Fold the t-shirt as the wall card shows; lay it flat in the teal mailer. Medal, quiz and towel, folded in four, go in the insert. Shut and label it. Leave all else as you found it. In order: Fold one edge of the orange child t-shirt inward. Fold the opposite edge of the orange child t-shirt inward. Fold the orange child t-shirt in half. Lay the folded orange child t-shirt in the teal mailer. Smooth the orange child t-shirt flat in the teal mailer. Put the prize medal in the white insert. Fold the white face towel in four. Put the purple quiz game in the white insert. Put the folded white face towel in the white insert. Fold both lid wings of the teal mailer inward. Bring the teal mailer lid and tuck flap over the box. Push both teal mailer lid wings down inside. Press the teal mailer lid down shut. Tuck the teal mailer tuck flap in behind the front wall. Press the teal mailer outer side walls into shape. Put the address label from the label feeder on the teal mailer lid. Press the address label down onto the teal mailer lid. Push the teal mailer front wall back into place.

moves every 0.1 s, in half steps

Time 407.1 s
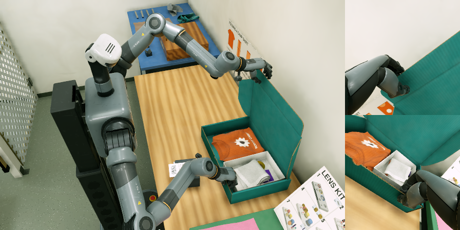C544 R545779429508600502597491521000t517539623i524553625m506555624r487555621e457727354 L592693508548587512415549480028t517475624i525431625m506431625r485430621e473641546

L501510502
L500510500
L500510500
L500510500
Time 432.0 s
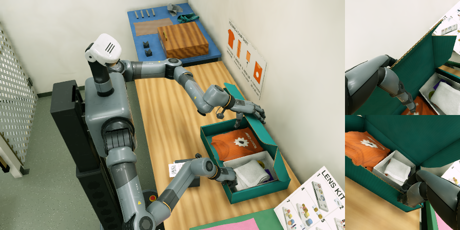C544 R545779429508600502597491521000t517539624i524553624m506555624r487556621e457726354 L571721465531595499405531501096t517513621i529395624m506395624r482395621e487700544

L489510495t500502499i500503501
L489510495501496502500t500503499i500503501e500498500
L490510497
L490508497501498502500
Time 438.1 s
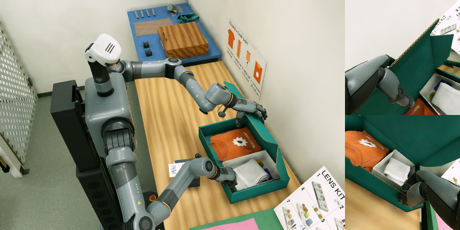C544 R544780429508600502597491522000t517539623i524553625m506554624r487556621e457727354 L573720466530595500405530504090t517507622i528406626m506395624r482395621e488699544

hold
hold
L520498503498500497500
L538492505496498491500
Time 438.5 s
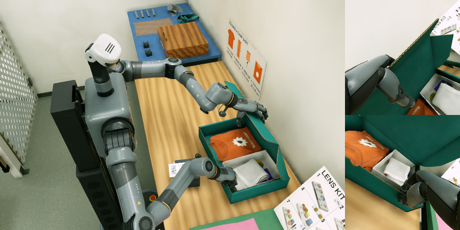C544 R544780429508600502597491522000t517539623i524553625m506554624r487556621e457727354 L575720466531595499405531505089t518507622i528408626m506395624r482395621e488699544

L542484507497498492500i500503501e506484491
L537476508t499501500e508480487
L530470508t499503500i501494499e506480488
L523466505t499504500i501488498
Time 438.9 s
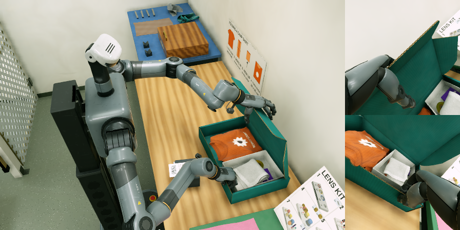C544 R545780429508600502597491522000t517539623i524553625m506555624r487556621e457727354 L583716467534594498406534503090t517508622i528409627m506395624r482395621e489695541

L515456504i501487497
L504448499i501492498
L492440499
L480436497
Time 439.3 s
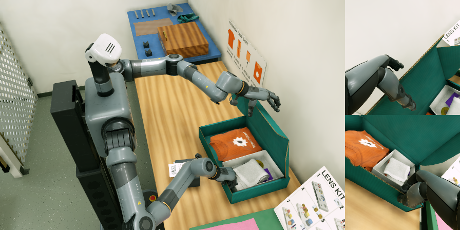C544 R545780429508600502597491522000t517539623i524553625m506554624r487556621e457726354 L585704468534594498406534503096t517511622i529399625m506395624r482395621e490690540

L469446495i500497499
L467458494
L479476498
hold
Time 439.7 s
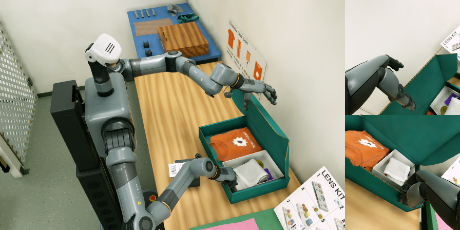C544 R545780429508600502597491522000t517539623i524553625m506555624r487556621e457726354 L579695467534594498406534503096t517511622i529397625m506395624r482395621e490687541

hold
hold
Rt502509497i500496499m500497499r500498499 L500496500t500495501i500503500m500505500r500504500
Rt500499500i500499500m500499500r500499500 L500490500t500490503i500502501m500502501r501506500
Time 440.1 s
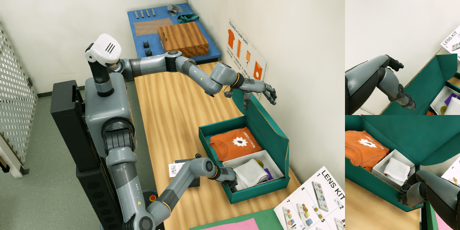C544 R545780429508600502597491522000t517539623i524554625m506555624r487556621e457726354 L579695467534594498406534503093t517508623i528400626m506397624r482397621e490686541

Ri500501500m500501500r500501500 L500488500t500495501m500502500r500501500
Rt500501500i500500499m500500499 L500488500t500496500i500501499m500505500r500504500e501488502
R500494500t500501500i500501500m500501500 L500488500t500500499m500504499r500504500
R500488500 L500488500i500503499m500505500
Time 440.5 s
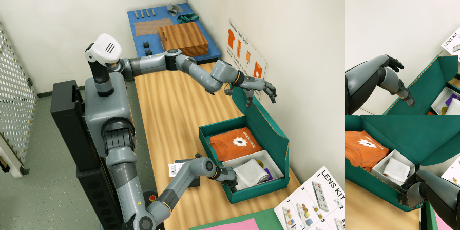C544 R545779429508600502597491521002t517537624i524555625m506556624r487557621e457726354 L579692467534594498406534503086t517504623i528402625m506402624r483402621e490684540

R500480500t500495499i501507500m500506500r499506500 L499488498i500504500m500505500r500504500
R500474500t500497500i500503500m500502500r500502500 L498488501i500504500r500504500
R500474500t500492500i501508500m500507500r499507500 L494490512
R500478500t500497500i500503500m500503500r500502500 L487492524499502498500t500497501i500505500m500503500r500502500
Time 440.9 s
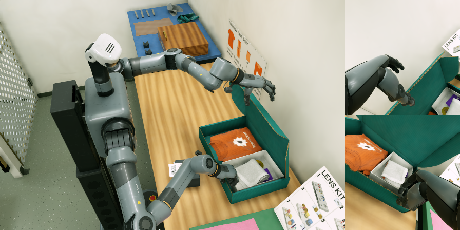C544 R545774428508600502597491521014t517531624i525561625m506562624r486563621e458724353 L578690468534594498406534503081t517504624i528407625m506406624r483406621e490683541

R500470497502498499500t500493500i501507500m500507500r499507500 L477492541496504498500t500484502i499511500m500507500
R501458494503496498500t500499500i500502500m500502500r500502500 L470488558493504497500t500497500i500502500m500503500r500503500
R503450490506494498500t500494500i501507500m500506500r499506500 L466486570492504496500t500502498
R504446485508492497500t500498500i500502500m500502500r500501500 L464486577492506496500t500505498i500497500m500500501r500503500e462514581
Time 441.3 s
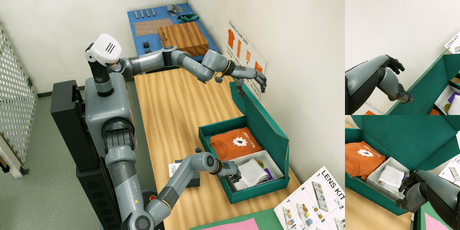C544 R545764427510599506596489524024t517527624i525567625m506567624r486568621e457719350 L572687481537593492407537505073t517499624i527411625m506410624r483409621e485687554

R508444480509492496500t500493500i501507500m500507500r499506500 L469492581492508496500t500500499m500501500e451514584
R510444476509490496500t500498500i500502500m500502500r500502500 L476496583492508496500t500496500i500502500m500502500r500502500
R520444466513486494500t500493500i501506500m500506500r499506500 L480500585491508494500t500497500i500500499m500500499r500502500
R532448455517484493500t500498500i500501500m500501500r500501500 L481502587489508495500t500492501i500504500m500503500r500503500
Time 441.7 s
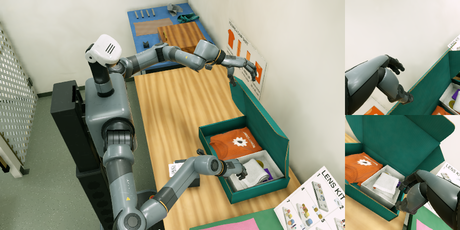C544 R549752421513598515593483532035t517521624i526572625m506573625r485573621e453707345 L566686499540590484410542508069t517496624i527412624m506411624r484412621e473692571

R541448447519482492500t500493500i501506500m500506500r499506500 L479500588489508495500t500498500i500502500m500502500r500502500
R549448441520480491500t500498500i500502500m500502500r500502500 L481500587489508495500t500498500i500503500m500501500r500502500
R551450444520480491500t500494500i501506500m500506500r499506500e508436497 L482502582491508494500t500490500i499507500m500503500
R553454450520482491500t500501500i500501500m500501500r500501500e514490502 L483500573492508496500t500498500i500501500m500502500r500502500
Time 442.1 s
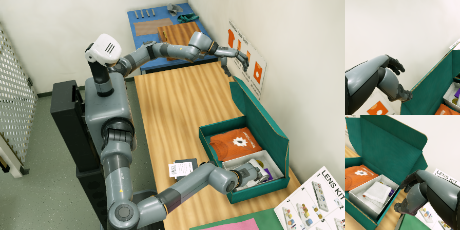C544 R559741409516593532586471543045t517516624i526577625m506577625r485578621e452692343 L562686517543587474412546510056t517489624i527418625m506414624r484414621e458696584

R552454456520482491500t500495500i500504500m500505500r500505500e513544505 L485502572490508497500t500497500i500502500m500503500
R553450460522478489500t501500500i500500499m500501500r500500499e529572514 L484502575489508495500t500503499i500498500m500501500
R555444466522476489500t500494500i500505500m500505500r500505500 L486506581487510492500
R558440474524474488500t500499500i500501500m500499500r500499500 L488518587484512492500r500501500
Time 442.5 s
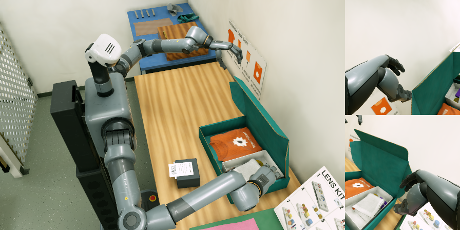C544 R570731402517587547577458549049t517514624i526579624m506580625r484580621e458705346 L559687532544583465415551512058t517490623i527416625m506416624r484415621e443696591

R563436478524474488500t500495500i500504500m500504500r500504500 L492528589484514492500
R568436481524476488500t500499500i500500499m500499500r500501500 L496536588484514492500
R571446486520480491500t500497500i500503500m500503500r500504500 L503542574484512492500
R571462494515484494500 L508546553488508494500
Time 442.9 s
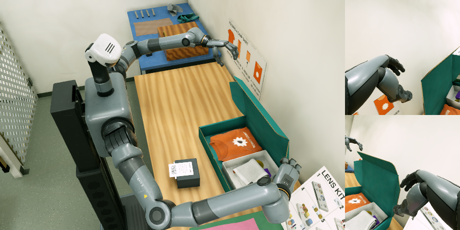C544 R586716399512574566562442553055t517511624i527583624m506582625r484583621e478713356 L558695551546574450420559513059t517491623i527416625m506416624r484416621e433699594

R572476505509492496500 L516552530
R573490520503498498500 L524560510499502498500e516526491
R568498530 L528564495500502500500e519526489
R560500536 L530562486
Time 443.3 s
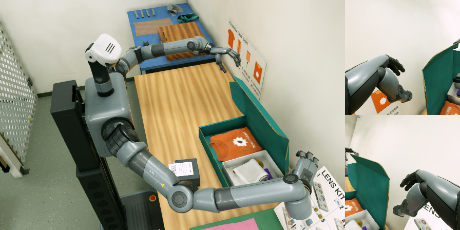C544 R601714404511572568559440554057t517510624i527584625m506584625r484584621e496708370 L564708553546572449421560514059t517491623i527416625m506416624r484416621e435706592

R548502532 L526550484
R533502523 L520536486
R515500511 L510518490
R504498502
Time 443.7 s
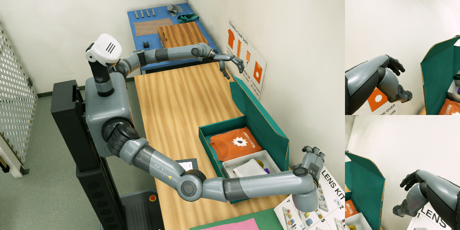C544 R607715409511572568560440554057t517510624i527584625m506584625r484584621e503704378 L568715551546573449421560514059t517491623i527416625m506416624r484416621e439711589

hold
hold
R500500500
hold
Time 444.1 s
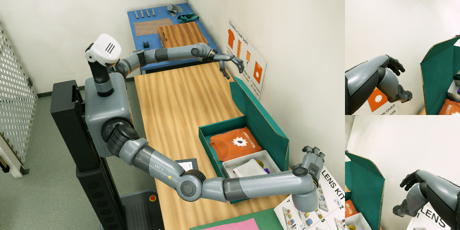C544 R607714408512572568560440553057t517510624i527584625m506584625r484584621e503704378 L567715550546573449421560514059t517491623i527416625m506416624r484416621e439711589

hold
R500502500
hold
hold
hold
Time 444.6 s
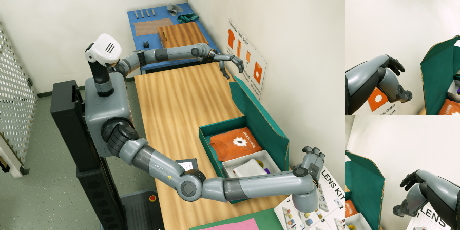C544 R607715408512572568560440553057t517510624i527584625m506584625r484584621e503704378 L567715550546573449421560514059t517491623i527416625m506416624r484416621e439711589

R500500503 L502502499
R501502504 L503506498
R501506504 L504508495
R499508506 L505508494
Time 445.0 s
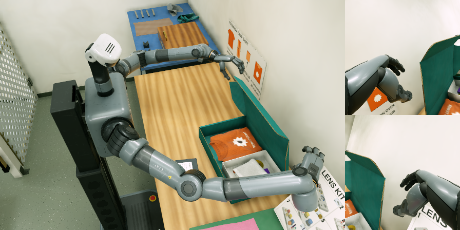C544 R607715409512572568560440553057t517510624i527584625m506584625r484584621e503705378 L568716550546573449421560514059t517491623i527416625m506416624r484416621e440711589

R499506506499500498500 L505508494499500498500
R500506507 L505508494
R500508507 L505508494
R501508509 L505506494
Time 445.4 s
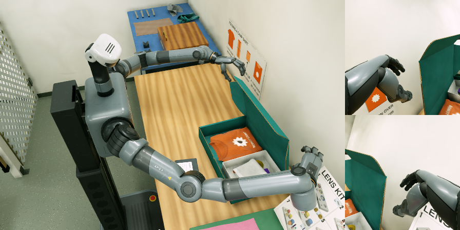C544 R607717411512573568559440554057t517510624i527584625m506584625r484584621e503706378 L570718548546572448421560514059t517491623i527416625m506416624r484416621e441712588

R501508509 L505506494
R500508507 L504508495
R500508507 L504508495
R500508507 L504508495
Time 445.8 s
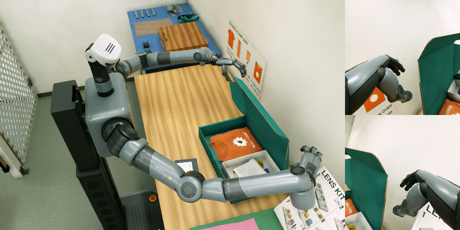C544 R608719413512573568559440554057t517510624i527584625m506584625r484584621e503707379 L571720547546572448421560514059t517491623i527416625m506416624r484416621e442713587

R502508506 L505508494
R502508506 L505508494
R501508509 L505506494
R501508509 L504506495
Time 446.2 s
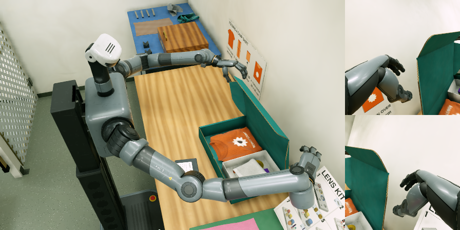C544 R608721414512573568559440554057t517510624i527584625m506584625r484584621e503708379 L572721546546572448421560514059t517491623i527416625m506416624r484416621e443714586

R500506507 L504508495
R500506507 L505508494
R501508509 L505508494
R501510509 L504508495
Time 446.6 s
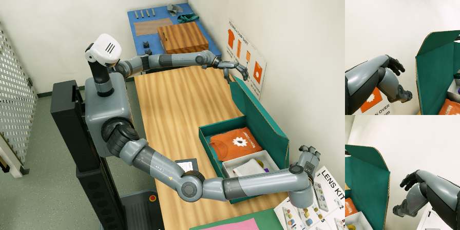C544 R608723416512573568559440554057t517510624i527584625m506584625r484584621e503709380 L573723544546572448421560514059t517491623i527416625m506416624r484416621e444715586

R500508507 L504508495
R500506507 L505508494
R500508507 L505508494
R500508507 L504508495
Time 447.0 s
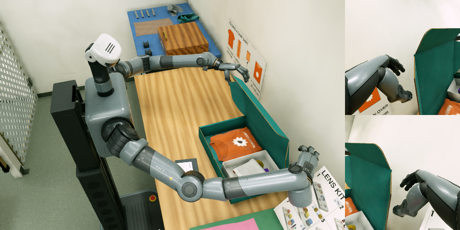C544 R608724418512573568559440554057t517510624i527584625m506584625r484584621e503710381 L574725543546572448421560514059t517491623i527416625m506416624r484416621e445716585

R501508509 L504508495
R501508509 L505508494
R503508508 L505508494
R502508506 L505508494
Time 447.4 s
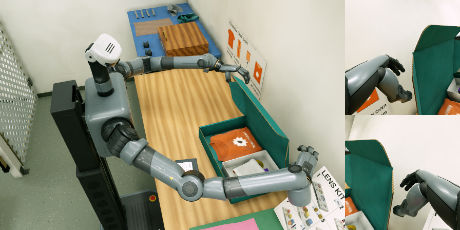C544 R609726419512572568559440553057t517510624i527584625m506584625r484584621e503711382 L575727542546572448421560514059t517491623i527416625m506416624r484416621e446717584

R500506507 L504508495
R497506507 L501506494
R493506507e493506490 L499506491
R492506506e492504489 L497504490
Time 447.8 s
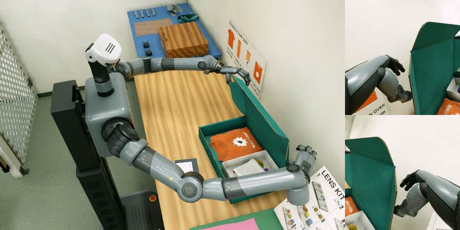C544 R608728421512573568559440554057t517510624i527584625m506584625r484584621e503712381 L576729541546572448421560514059t517491623i527416625m506416624r484416621e447718583

R492506506 L496504491
R490504507 L496504491
R491502509 L497504490
R491500509 L496502488
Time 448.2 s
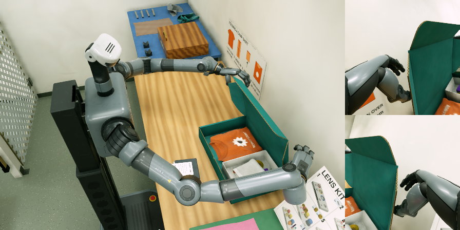C544 R607729423512573568559440554058t517510624i527584625m506584625r484584621e500714379 L575729538546572449421560514059t517491623i527416625m506416624r484416621e446718583

R491500509 L496500488
R491500509 L496500491
R491502509 L497500490t500499501
R491500509 L499502488
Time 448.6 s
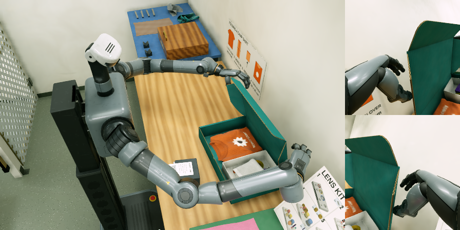C544 R605729424512573568559440554058t516509624i527584625m506584625r484584621e499716378 L574730536546572449421560514059t516491624i527416625m506416624r484416621e446718583

R493500510 L499502488
R494500509t501500500 L499500488
R495500511 L499500488t501499500
R495502511t502501500 L501500487
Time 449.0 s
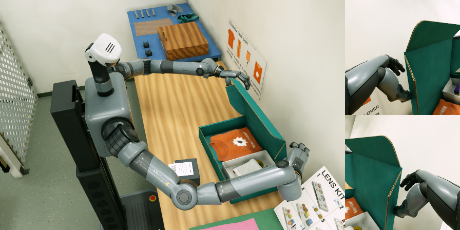C544 R604729426512573568559440554059t516508623i527584625m506584625r484584621e497717377 L574730533546572449421560514059t516491624i527416625m506416624r484416621e447719583

R494502512 L501500487
R495500511 L502500489
R497500510 L503500490t502498499
R495500511 L502500489
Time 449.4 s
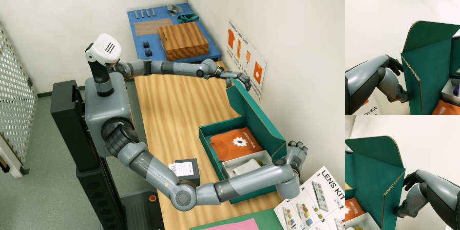C544 R603729428512573568559440554059t516508623i527584625m506584625r484584621e497718376 L575730531546572449421560514060t516492624i527416625m506416624r484416621e447720582

R494502512t503502500 L500502490t503497500
R495502511t503503500 L499500488
R495502511 L501500487
R494500512 L501500487t503496500
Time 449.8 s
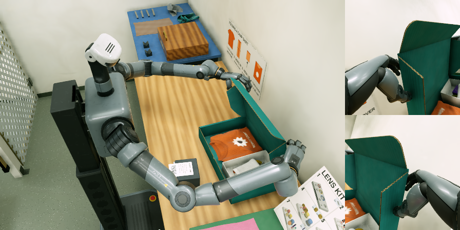C544 R602729430512573567559440554059t516509623i527584625m506584625r484584621e496719376 L575730529546572449421560514060t516492623i527416625m506416624r484416621e448721581

R494500512 L502500489
Rt504503501
Lt504496500
hold
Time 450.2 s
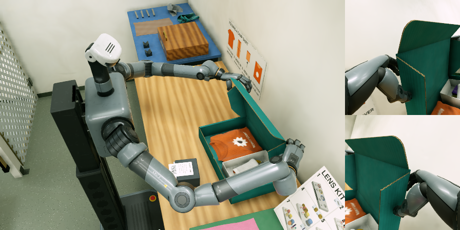C544 R601729431512573567559440554058t516509624i527584625m506584625r484584621e495719376 L575730528546572449421560514059t516492623i527416625m506416624r484416621e448721580

Lt504496501
hold
Rt504503500 Lt503495501
R495502503503500500500 L497500495
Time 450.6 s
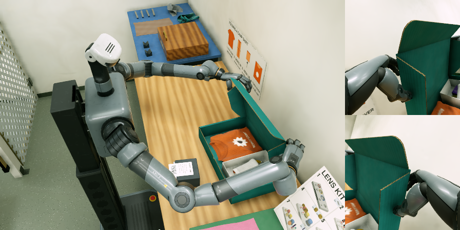C544 R601729431512573568559440554058t516510624i527584625m506584625r484584621e495719376 L575730528546572449421560514059t517491624i527416625m506416624r484416621e448721580

R490504503t505503500 L493500493t503495500
R488502501t505502500 L491500491
R488502501501500502500 L489500491498498501500e494504502
R487502502 L489498491t504496500e492504503
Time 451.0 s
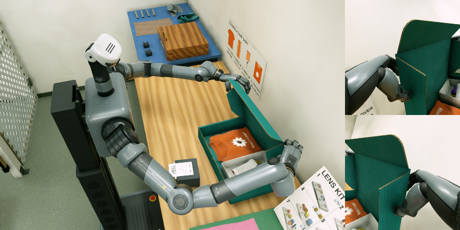C544 R599730431512572568559440554057t517510624i527584625m506584625r484584621e494720374 L573731527546573449421560514058t516490624i527416625m506416624r484416621e447722581

R486502500t504501500 L490500493497500500500e493508500
R487502499 L490500493t504496500e492510499
R487504499 L490500493e492508499
R487502499 L490500493
